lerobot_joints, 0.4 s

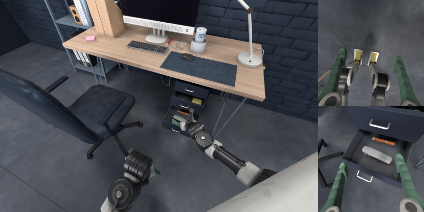R joints 35 17 -20 78 14 -37 28, 634 -374 158, 68 -18 -71, -26 -97 0, 124. L joints 35 -2 -50 104 3 -106 47, 355 -11 258, 0 0 -100, 0 -100 0, 124. Torso joints 358. Camera 215 -28 963, 58 -23 -78, -36 -93 0
{"right_j1.pos": 35.0, "right_j2.pos": 16.7, "right_j3.pos": -19.6, "right_j4.pos": 78.2, "right_j5.pos": 13.7, "right_j6.pos": -37.2, "right_j7.pos": 28.3, "right_grip.pos": 100, "left_j1.pos": 35.5, "left_j2.pos": -1.6, "left_j3.pos": -50.2, "left_j4.pos": 103.6, "left_j5.pos": 3.0, "left_j6.pos": -106.3, "left_j7.pos": 47.4, "left_grip.pos": 100, "t1.pos": 358.3}

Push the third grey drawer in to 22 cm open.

{"right_j1.pos": 28.1, "right_j2.pos": 12.7, "right_j3.pos": -26.6, "right_j4.pos": 82.5, "right_j5.pos": 26.6, "right_j6.pos": -35.3, "right_j7.pos": 22.8, "right_grip.pos": 100, "left_j1.pos": 35.5, "left_j2.pos": -1.6, "left_j3.pos": -50.2, "left_j4.pos": 103.5, "left_j5.pos": 3.0, "left_j6.pos": -106.2, "left_j7.pos": 47.4, "left_grip.pos": 100, "t1.pos": 358.5}
